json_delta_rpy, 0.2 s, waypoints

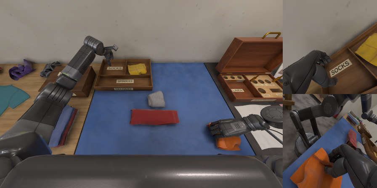R 174 -403 17, 0 0 -100, -12 99 0, 21, tips 15 26 125, 21 62 126, 4 63 126, -12 64 121, -28 64 109. L 675 228 96, 6 0 -100, -100 0 -6, 58, tips 15 -10 124, 21 -83 125, 4 -83 125, -13 -84 122, -28 -86 109. Base. Head 0 54. Camera 82 -1 552, 55 0 -84, 0 -100 0

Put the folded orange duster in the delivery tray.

{"right": {"position": {"x": 0.1, "y": -3.7, "z": -2.0}, "rotation": {"roll": 0.2, "pitch": 0.1, "yaw": 0.0}, "grip": 0.11, "thumb": {"thumb_x": 0.0, "thumb_y": 6.0, "thumb_z": -1.0}, "index": {"index_x": 0.0, "index_y": -7.0, "index_z": -1.0}, "middle": {"middle_x": 0.0, "middle_y": -6.0, "middle_z": -1.0}, "ring": {"ring_x": 0.0, "ring_y": -4.0, "ring_z": 0.0}, "little": {"little_x": 0.0, "little_y": -5.0, "little_z": 0.0}}, "left": {"position": {"x": 0.2, "y": -0.2, "z": 0.0}, "thumb": {"thumb_x": 0.1, "thumb_y": -0.1, "thumb_z": 0.0}, "index": {"index_x": -0.1, "index_y": 0.1, "index_z": -0.1}, "middle": {"middle_x": 0.0, "middle_y": -0.2, "middle_z": 0.0}, "ring": {"ring_x": 0.0, "ring_y": 0.5, "ring_z": 0.0}, "little": {"little_x": 0.0, "little_y": -0.2, "little_z": 0.0}}, "base": {"forward": 0.1, "left": 0.1, "turn_left": 0.0}}
